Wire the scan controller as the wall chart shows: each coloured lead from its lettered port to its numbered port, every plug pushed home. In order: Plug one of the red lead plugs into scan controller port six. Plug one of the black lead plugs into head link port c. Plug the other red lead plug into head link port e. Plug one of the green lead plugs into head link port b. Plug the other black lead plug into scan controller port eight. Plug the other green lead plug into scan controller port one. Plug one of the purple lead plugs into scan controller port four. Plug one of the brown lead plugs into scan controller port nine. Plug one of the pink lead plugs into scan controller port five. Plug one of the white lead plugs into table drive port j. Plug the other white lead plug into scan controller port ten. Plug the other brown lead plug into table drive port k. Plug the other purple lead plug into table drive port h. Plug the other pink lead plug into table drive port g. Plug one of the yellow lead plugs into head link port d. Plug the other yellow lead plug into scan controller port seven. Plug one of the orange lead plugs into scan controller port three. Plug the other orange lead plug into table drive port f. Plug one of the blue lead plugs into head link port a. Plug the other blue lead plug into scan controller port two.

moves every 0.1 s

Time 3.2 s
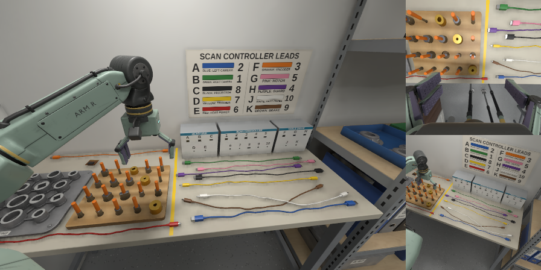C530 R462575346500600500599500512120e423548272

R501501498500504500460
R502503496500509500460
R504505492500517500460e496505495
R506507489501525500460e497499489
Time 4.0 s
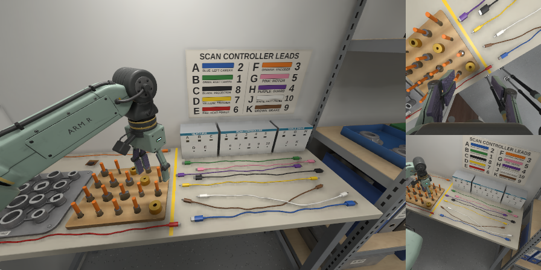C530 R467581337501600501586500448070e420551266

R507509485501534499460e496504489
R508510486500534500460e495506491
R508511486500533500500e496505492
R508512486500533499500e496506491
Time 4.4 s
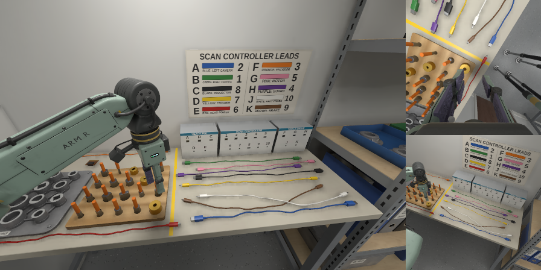C530 R470585331502600501551500414034e418553263

R507513487500534499500e497504490
R507516487500532499500e497505491
R508529486500523499500e494514492
R509542485500513499500e491523492
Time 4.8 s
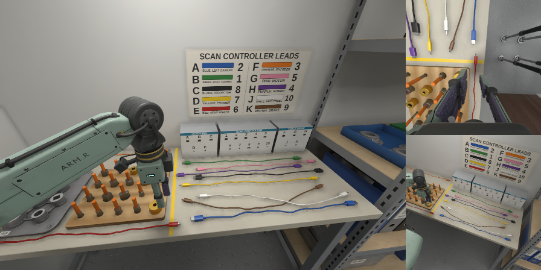C530 R474596325503600501513500401026e416557258

R506543490500505500500e493523496
R503535496e495519499
R501521499e498510500
R500509500
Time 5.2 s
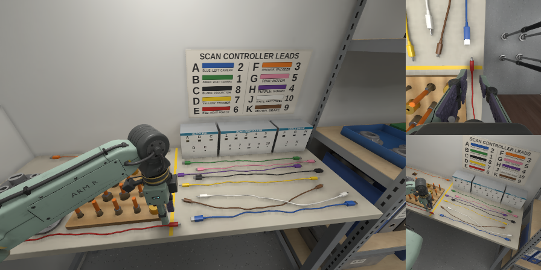C530 R475608323503600500510500401026e414564257

hold
R500500500
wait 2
R501508501500500500495
R502516501
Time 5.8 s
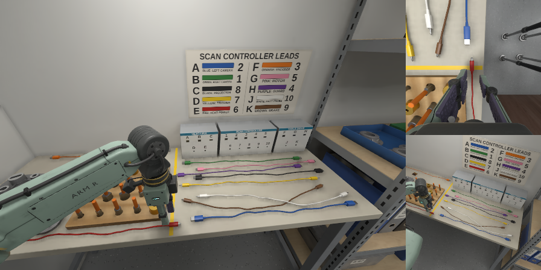C530 R475610324503600501511500401026e413565257

R502521501
R501521501
R501518501e499506500
R501514500
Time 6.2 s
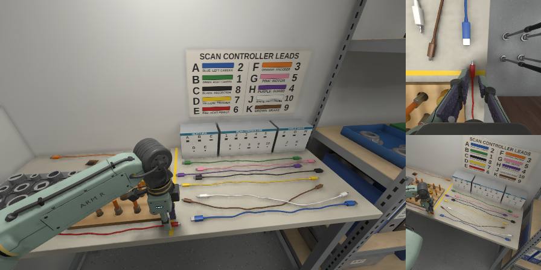C530 R476618324503600500511500401021e413569258

R500508499
hold
hold
R500500500500500500479
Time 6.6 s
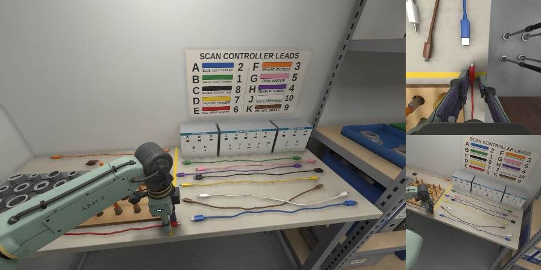C530 R476620324503600501511500401021e413570258

hold
hold
hold
hold
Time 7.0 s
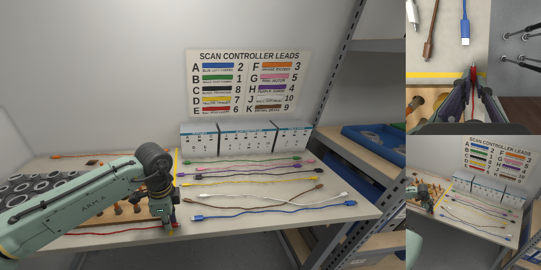C530 R476620324503600500511500401011e413570258

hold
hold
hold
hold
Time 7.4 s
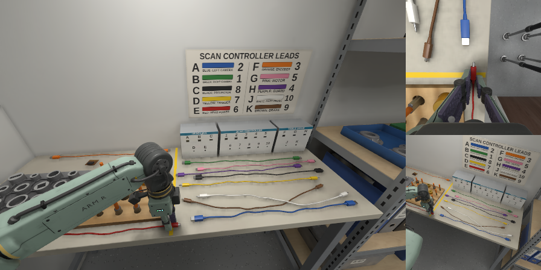C530 R476620324503600500511500401011e413570258

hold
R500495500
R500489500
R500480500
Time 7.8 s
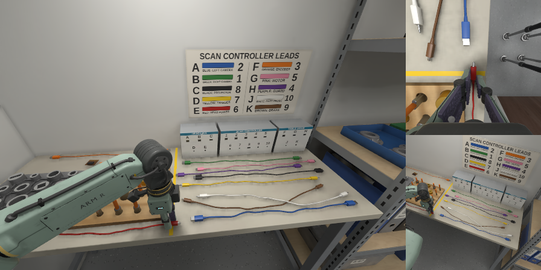C530 R476617324503600501511500401011e413569258

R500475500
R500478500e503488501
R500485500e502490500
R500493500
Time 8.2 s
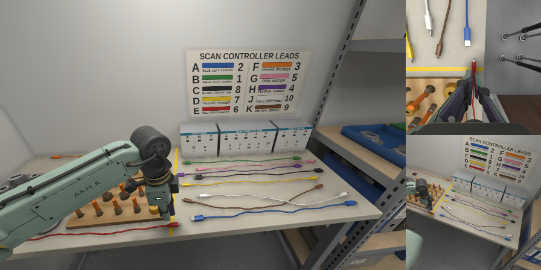C530 R476609324503600501510500401000e414565258

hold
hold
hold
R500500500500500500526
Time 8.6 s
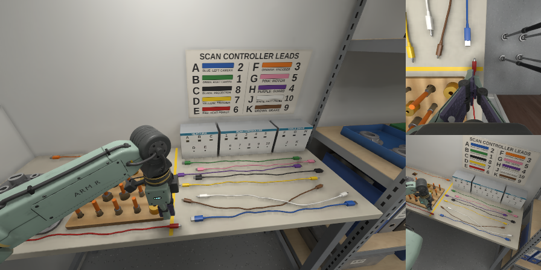C530 R476609324503600500511500401000e414564258

hold
hold
hold
hold
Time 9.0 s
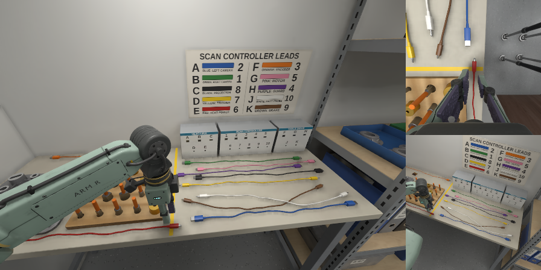C530 R476609324503600500510500401019e414565258

hold
hold
hold
R500508499500501500495
R501516498500502500500
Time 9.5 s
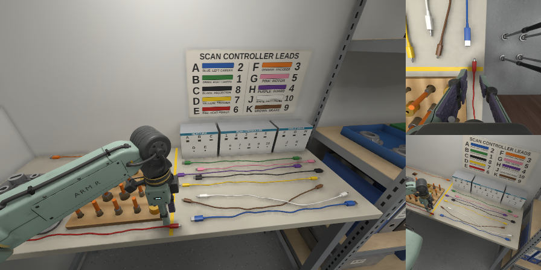C530 R476610324503600500510500400024e414565258

R501520497500503500500
R501521497
R501519499500501500500
R501515500e499504499
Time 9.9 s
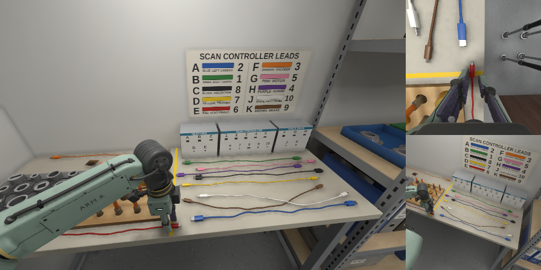C530 R476619323503600500507500400021e413570258

hold
R500502500
R500500500
R500500500500500500479
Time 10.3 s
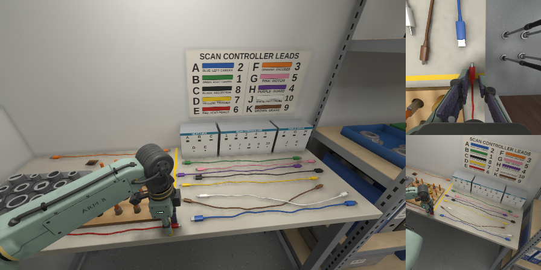C530 R476621323503600500507500400021e413570258

hold
hold
hold
hold
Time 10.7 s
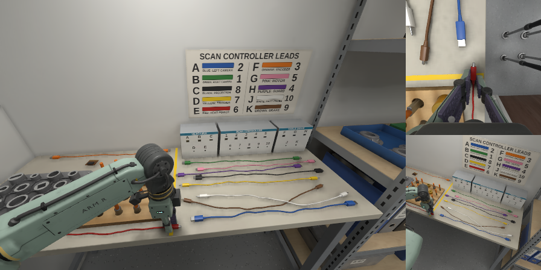C530 R476621323503600500507500400011e413570258

hold
hold
hold
hold
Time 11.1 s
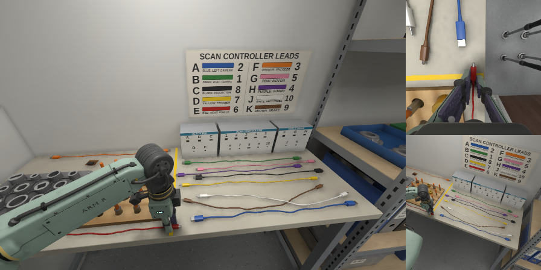C530 R476621323503600500507500400011e413570258

hold
R500495500
R500489500
R500480500
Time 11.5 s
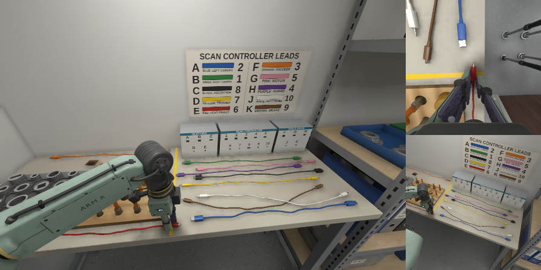C530 R476617323503600500507500400011e413570258

R500474500
R500477500
R500485500
R500493500e501494499
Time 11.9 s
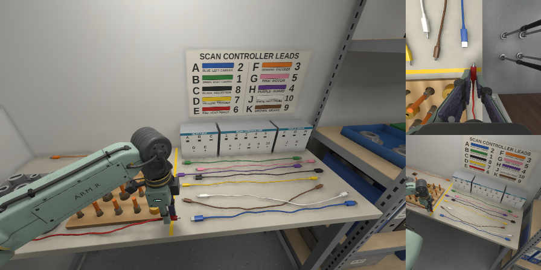C530 R476609323503600500507500400011e413566258

hold
hold
hold
R500500500 B500499500
B501495500
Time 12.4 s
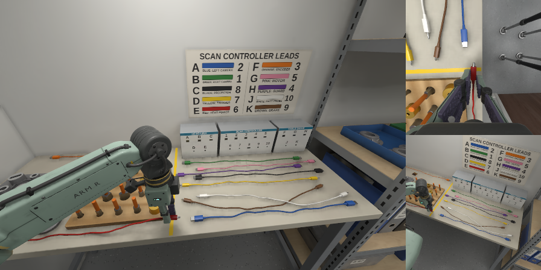C530 R476609323503600500507500400011e414565258

B503489500
B505483500
B506477500
B507472500
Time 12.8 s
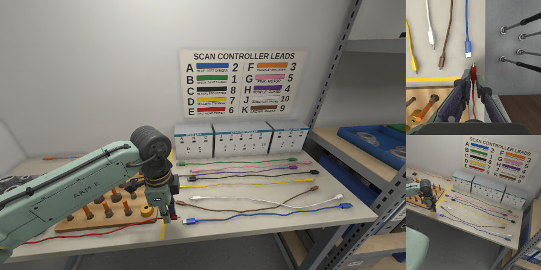C530 R476609323503600500507500400011e412565257

B508468500
B509464500
B510461500
B511459500
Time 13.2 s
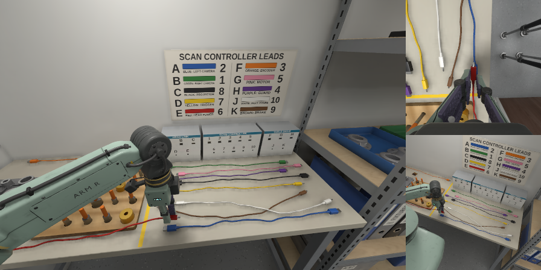C530 R476609323503600500507500400011e412565257

B511458500
B511457500
B511458500
B511459500
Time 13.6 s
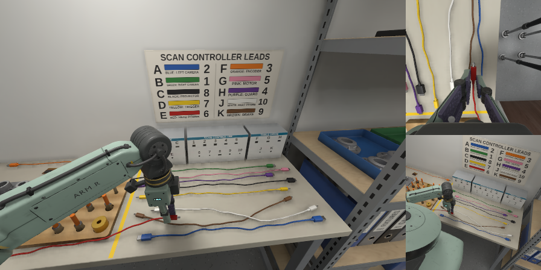C530 R476609323503600500507500400011e411565257

B510461500
B509464500
B508467500
B507471500
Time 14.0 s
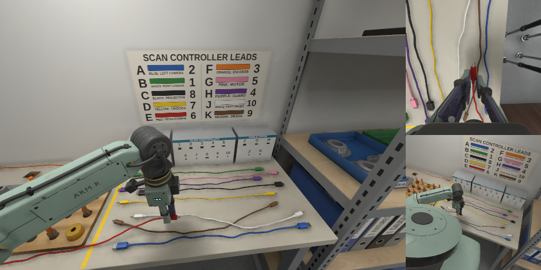C530 R476609323503600500507500400011e412565257

B506477500
B505482500
B503488500
B502493500
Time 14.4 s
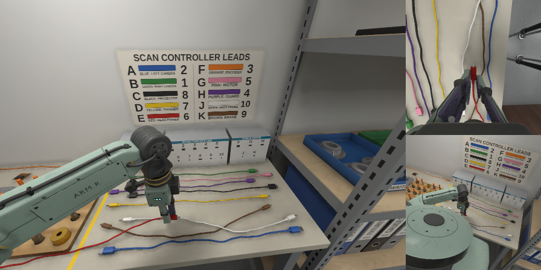C530 R476609323503600500507500400011e413565258

hold
hold
hold
hold
hold
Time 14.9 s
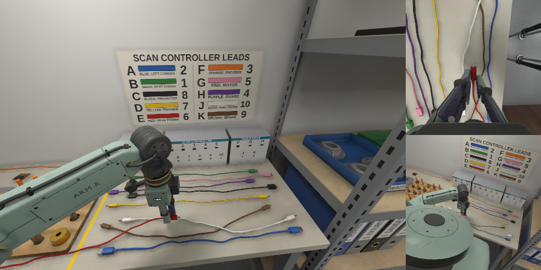C530 R476609323503600500507500400011e414565258

R508500497500499500500
R518500493500498500500
R534500488500496500500
R548499486500494500500e511479525
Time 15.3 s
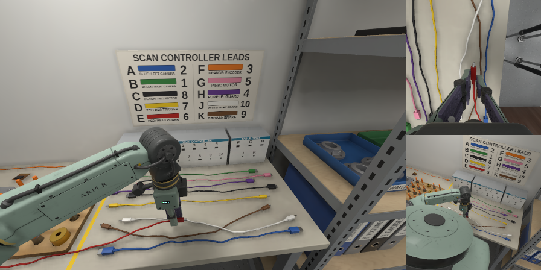C530 R484609320503600501510500401011e415563261

R560496491500492500500e520469540
R565494500500490499500
R566491513500483499500e533484567
R562488524500475499500e540498573
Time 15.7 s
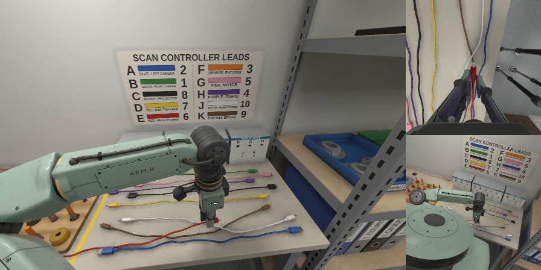C530 R507607319502600501523500403011e426551283

R558486534500470499500e545500567
R554486542500469499500e548499557
R544486549501469499500e544499544
R530488553501469499500
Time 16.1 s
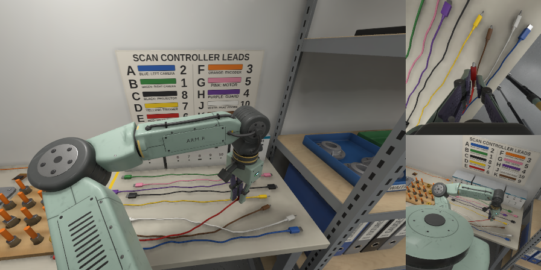C530 R532600337502600501565499424011e446551308

R500494554501471500500
R468501549502473500500
R445507539502474499500e474503480
R437509529501476500500e470503475
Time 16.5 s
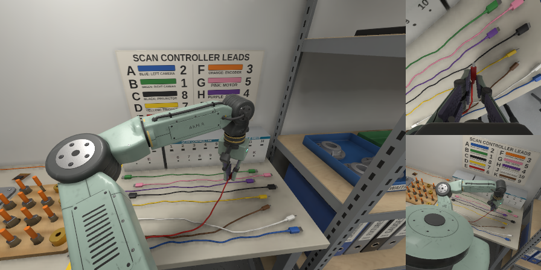C530 R523600357502600502590499457011e446551308

R435510525501476501500e471504474
R434511524500475501500e475505476
R434511524500475500500e479505479
R438510523500477500500e483506483
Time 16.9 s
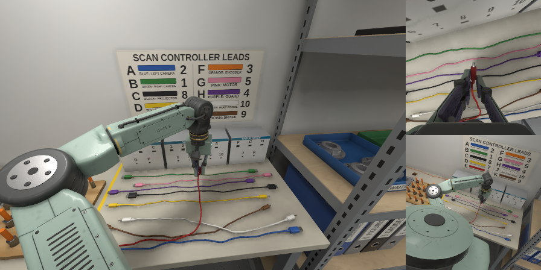C530 R499604366501600503599499487011e435553299

R448509521501482501500e489505489
R458509521501487501500e494506496
R472510522e500507504
R483511522500498501500
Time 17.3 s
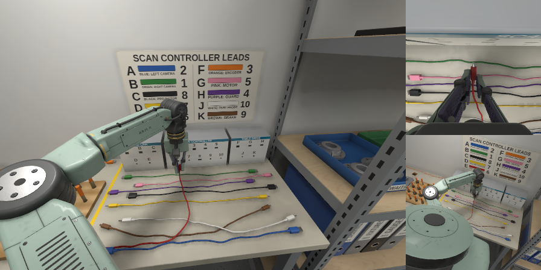C530 R477609376500600503599499512011e432556296

R494507515
R498502507
R500500502
hold
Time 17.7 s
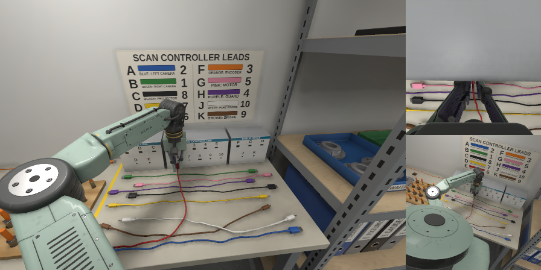C530 R475611380499600503599500512011e433557299

hold
hold
R500500503502499500500
R500500507503498500500
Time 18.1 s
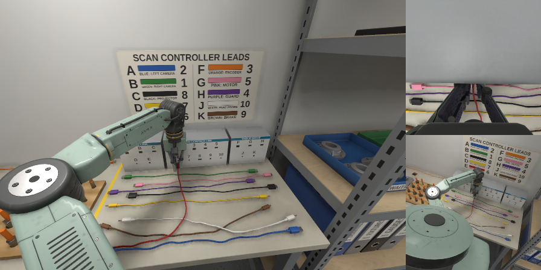C530 R475611381499600505599500513011e433558299

R500500509502498500500
R500500509
R499500508
R499500509
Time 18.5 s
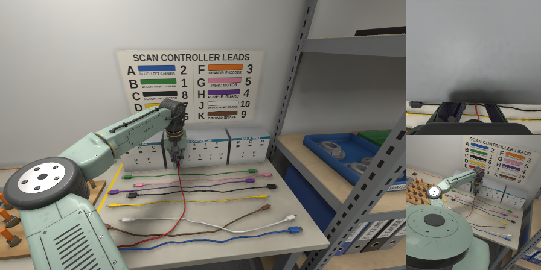C530 R475611384499600505599500514011e435558301

R499500510
R499500511
R499500509
hold
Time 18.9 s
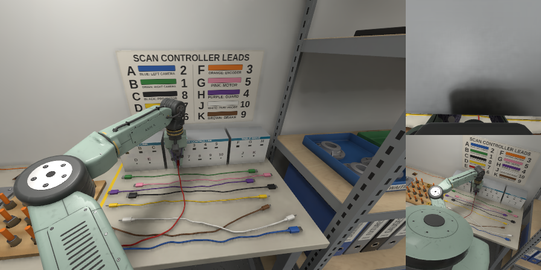C530 R475611386499600503599500514011e436559303

R500500503
R501501500
R501500499e497496495
hold
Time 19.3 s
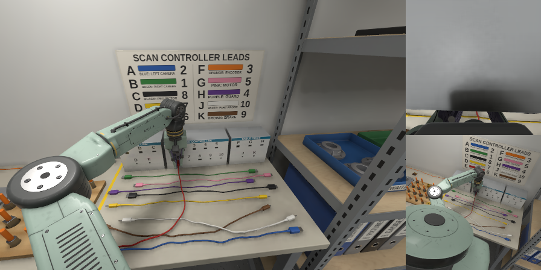C530 R475611385499600506599500514011e435558301

hold
hold
R500500500500500500511
hold
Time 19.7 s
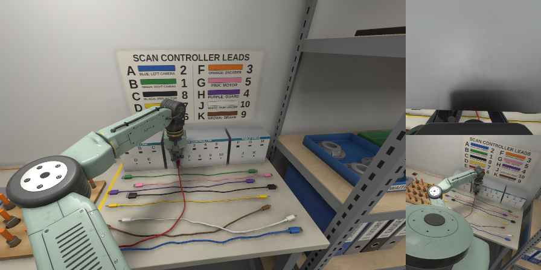C530 R475611385499600506599500514015e435558301

hold
hold
R500496498
R501489496
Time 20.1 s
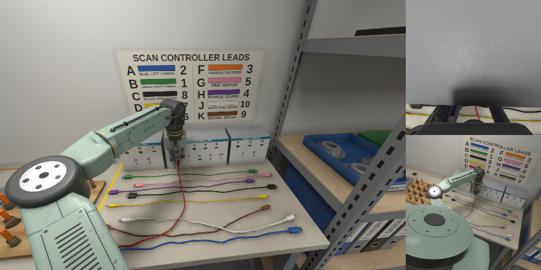C530 R475610385499600506599500514022e435558301

R497482490500497500515
R491477483500493499500
R484481479500485499500e490486479
R480491479499475500500e490486477
